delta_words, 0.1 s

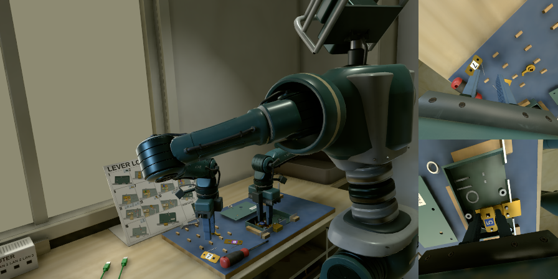R 167 506 1037, 0 100 0, 63 0 -78, 29. L -30 465 888, 0 100 1, 27 -1 96, 35. Base. Camera 550, -1 19 98, 100 7 0

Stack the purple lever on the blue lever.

R up 17 L right 0 tipaway 0 B500500500
